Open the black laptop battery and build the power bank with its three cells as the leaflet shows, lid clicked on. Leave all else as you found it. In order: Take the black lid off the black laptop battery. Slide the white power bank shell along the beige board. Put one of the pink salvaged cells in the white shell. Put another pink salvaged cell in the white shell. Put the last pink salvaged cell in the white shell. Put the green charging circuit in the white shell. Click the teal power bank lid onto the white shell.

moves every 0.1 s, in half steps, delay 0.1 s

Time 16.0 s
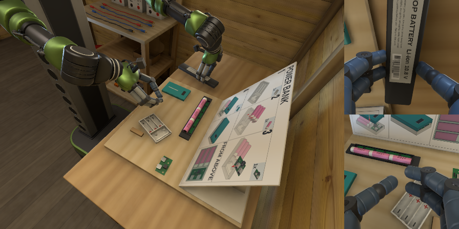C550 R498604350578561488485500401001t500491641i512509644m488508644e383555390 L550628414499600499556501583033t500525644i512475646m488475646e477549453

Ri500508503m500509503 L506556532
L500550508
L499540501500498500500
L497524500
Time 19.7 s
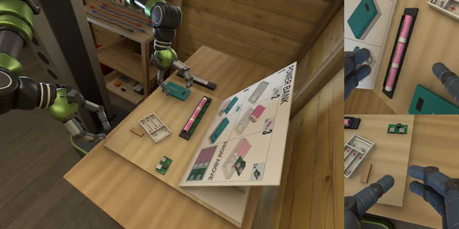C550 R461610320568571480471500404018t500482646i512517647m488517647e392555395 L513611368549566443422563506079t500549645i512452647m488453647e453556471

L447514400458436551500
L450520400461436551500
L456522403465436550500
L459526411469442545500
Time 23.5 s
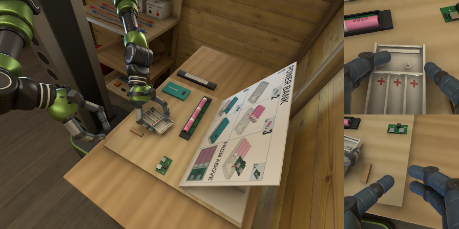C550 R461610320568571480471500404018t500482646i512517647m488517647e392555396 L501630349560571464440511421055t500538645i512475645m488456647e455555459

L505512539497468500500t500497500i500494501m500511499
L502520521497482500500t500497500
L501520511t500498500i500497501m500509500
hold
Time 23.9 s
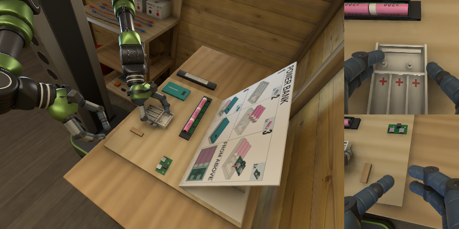C550 R461610320568571480471500404018t500482646i512517647m488517647e392555395 L502633354565571472452510413060t500540645i512470646m488458647e454555461

Lt500496500
Lt500493500i500502500m500512499
Lt500491499i500503499m500513498
Lm500513499
Lt500492499m500511499
R500498503497496500500 Lt500495499i500500501m500508499
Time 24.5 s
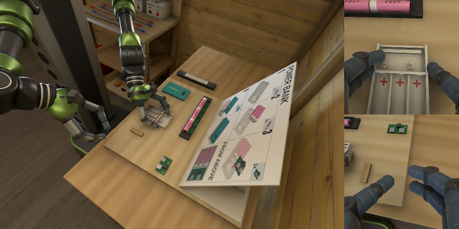C550 R461610320568571480471500404018t500482646i512517647m488517647e392555395 L502633354565571472452510413058t500540645i512472646m488459647e454555461

R512500508480482504500 Lt500498500i500499500m500503500
R523502513461466507500 Lt500501500m500499500
R538506518444452511500 Lt500502500i500497500m500498500
R542506522436446514500 Lt500504500i500496500m500497500
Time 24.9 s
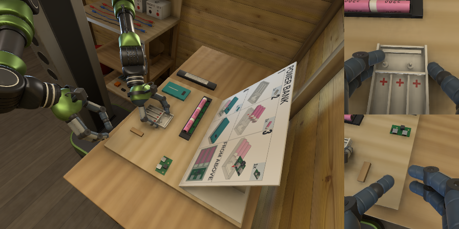C550 R464611321569569478487482403018t500482646i512517647m488517647e390555395 L502633354565571472452510413061t500542645i512470646m488457647e454555461

R545506522430442517500 Lt500505500i500495500m500496500
R545506522429440519500 L499496501t500510500i500484500m500492500
R545506522427440520500 L500480503t500511500i500485501m500496500
R546506521429440522500 L503460511t500510500m500499500
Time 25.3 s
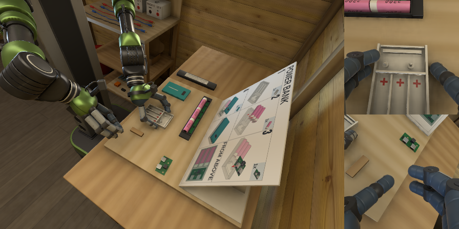C550 R472612325570566474522445419018t500482646i512517647m488517647e386555394 L502632354565571472452510413079t500550645i512458646m488451647e454555461

R546504521430442523500 L518452546500504500500t500501500i500494500
R546504521430442526500 L534454588499506501500t500496500
R548504522432442527500 L548462625496510502500
R548504525432440530500 L555464645494512503500
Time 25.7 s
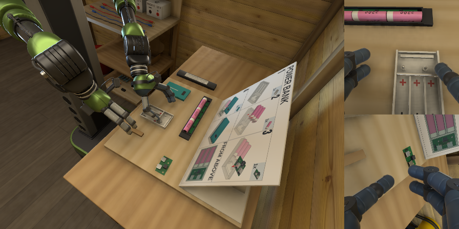C550 R480614328570565471553425460018t500482646i512517647m488517647e383555391 L506625366563571470449509414081t500550645i512452647m488452647e451556474

R549504523433440531500 L558466653493512502500
R548506522434440534500 L559466654493512502500
R548506519438440535500 L559466654493512502500
R548506519439440537500 L558466653493512502500
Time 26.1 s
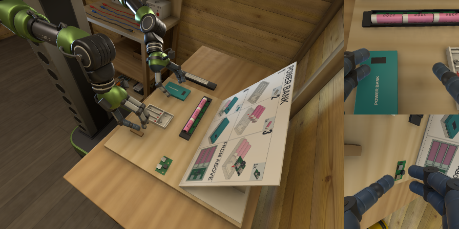C550 R488615331568567470572432511018t500482646i512517647m488517647e385555385 L516620391559572463443505418081t500549645i512452646m488452647e439555489

R546506518442438539500 L559466652494512500500
R548504519444436541500 L558468647494512500500
R548504519447434543500 L551472631496510502500
R548506519450434543500 L542480609497508503500
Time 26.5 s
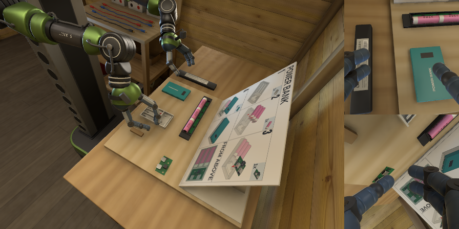C550 R496616334562573471572460557018t500482646i512517647m488517647e391556381 L525614416555570455437501423081t500549645i512452646m488452647e428553485

R548506519454432545500 L527488571
R548506519457430544500
R548504519461428546500 L503500514503500500500
R546504518464426546500
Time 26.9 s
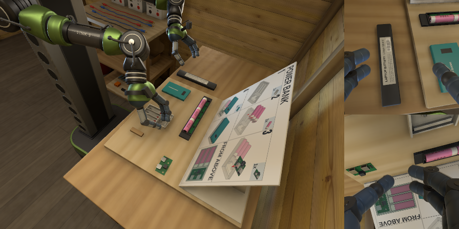C550 R504617338553581475548496588018t500482646i512517647m488517647e399556379 L529612424554571454435500424081t500549645i512452646m488452647e428554481

R546504518468424547500
R545504519472422548500 L497500500
R546504518477420546500
R546506518481420545500
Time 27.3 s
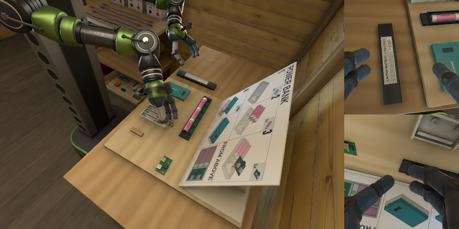C550 R512619341539590481503519598018t500482646i512517647m488517647e407556378 L529613425554571454435500424081t500549645i512452646m488452647e428554481

R546506515486418544500
R546504515491418543500
R546504515495416541500
R545504516500416538500
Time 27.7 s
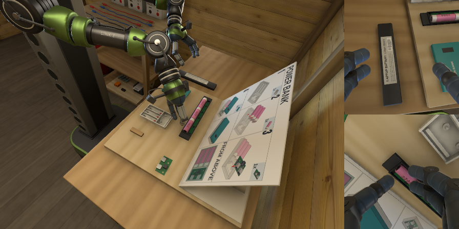C550 R520620344521597490452520586018t500482646i512517647m488517647e415554377 L529613424554571454435500424081t500549645i512452646m488452647e428554481

R544502514504418537500
R540504512507422534500
R532512510507438525500
R520520508505456515500
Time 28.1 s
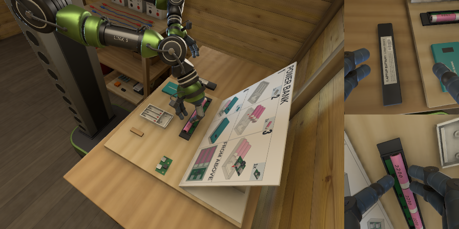C550 R527621347504600498417504556018t500482646i512517647m488517647e426551374 L529613424554571454435500424081t500549645i512452646m488452647e428554481

R509518505503476508500
R503510503
hold
hold
